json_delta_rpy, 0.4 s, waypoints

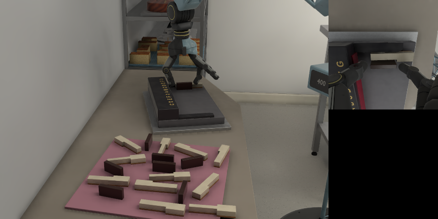R 430 -535 79, -6 2 -100, -95 31 6, 74, tips 0 -49 176, 30 126 156, 0 48 178, -30 126 156. Base. Camera 1117 880 610, -36 -85 -39, -92 39 0

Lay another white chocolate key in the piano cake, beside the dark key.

{"arm": {"position": {"x": 9.8, "y": 8.8, "z": 38.2}, "rotation": {"roll": 0.0, "pitch": -0.1, "yaw": 3.8}, "grip": 0.67, "thumb": {"thumb_x": 0.0, "thumb_y": -16.2, "thumb_z": 0.1}, "index": {"index_x": 0.0, "index_y": -1.9, "index_z": 0.9}, "middle": {"middle_x": 0.0, "middle_y": 15.1, "middle_z": 0.1}, "ring": {"ring_x": 0.0, "ring_y": -1.9, "ring_z": 0.9}}}
